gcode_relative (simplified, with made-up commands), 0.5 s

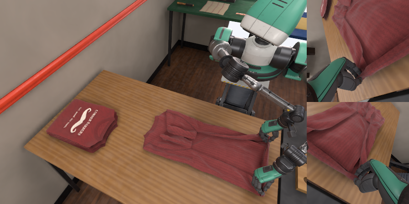R 399 189 848, 1 35 -94, 0 -94 -35, 0, tips 17 44 122, 22 60 125, 4 57 124, -12 53 122, -28 55 109. L 669 186 846, 35 34 -87, -16 94 30, 2, tips 15 -41 123, 21 -59 126, 4 -58 126, -12 -52 121, -28 -55 109. Base. Camera 1130 -105 1746, -60 -31 -74, -43 90 -3

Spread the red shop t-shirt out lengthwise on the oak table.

T1 G91 G1 X-0.1 Y2.3 Z-12.9
T2 G91 G1 X0.8 Y1.5 Z-13.4 A0.6 B0.0 C0.0 S0.0
